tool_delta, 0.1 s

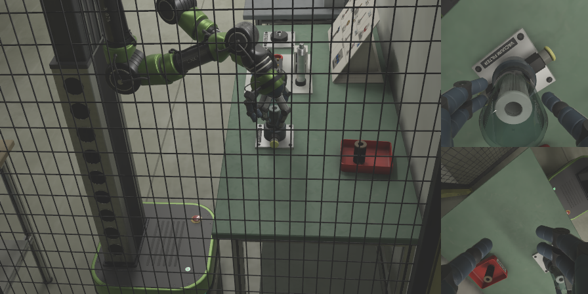R 68 914 1268, 1 100 0, -81 0 58, 54, tips 0 -36 146, 12 35 146, -12 35 147. L 108 1114 1580, -1 100 0, 73 1 68, 67, tips 0 43 145, 12 -41 147, -12 -41 147. Base. Camera 1222, -4 62 78, 100 6 0

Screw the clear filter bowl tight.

R500500500t500500500i500500500m500500500 L500500475500500500511t500506500i500494500m500495500 B500500500
